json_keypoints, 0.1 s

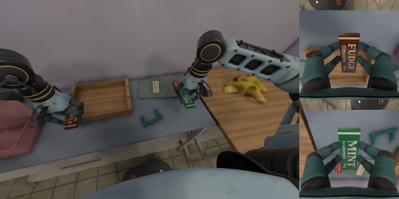R 369 -240 161, 0 0 -100, 0 100 0, 37, tips 18 -26 130, 19 26 130, -19 26 130, -19 -27 131. L 368 240 162, 0 0 -100, 0 100 0, 37, tips 19 26 130, 19 -27 131, -19 -27 131, -19 26 131. Base. Camera 126 -19 512, 60 -12 -79, -21 -98 0
{"right": {"points": [369.0, -240.1, 281.0, 368.8, -268.4, 161.0, 368.5, -211.8, 161.0], "thumb": [18.5, -26.4, 130.0], "index": [18.6, 26.4, 129.9], "middle": [-18.6, 26.3, 130.5], "ring": [-18.6, -27.3, 130.5]}, "left": {"points": [368.2, 239.3, 281.8, 368.0, 267.9, 161.8, 367.8, 211.4, 161.7], "thumb": [18.6, 25.9, 130.4], "index": [18.6, -26.9, 130.8], "middle": [-18.6, -26.9, 130.9], "ring": [-18.6, 26.0, 130.7]}, "base": [0.0, 0.0, 0.000]}

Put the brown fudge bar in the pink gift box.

{"right": {"points": [369.0, -238.3, 281.5, 368.7, -259.4, 161.6, 368.5, -217.7, 161.5], "thumb": [18.5, -18.1, 128.1], "index": [18.6, 9.5, 124.4], "middle": [-18.6, 16.6, 127.8], "ring": [-18.6, -14.7, 127.5]}, "left": {"points": [368.2, 241.0, 281.5, 367.9, 262.1, 161.5, 367.8, 220.3, 161.4], "thumb": [18.6, 15.2, 127.6], "index": [18.6, -9.6, 125.9], "middle": [-18.6, -9.6, 125.9], "ring": [-18.6, 10.8, 126.2]}, "base": [-7.7, 49.1, -0.001]}
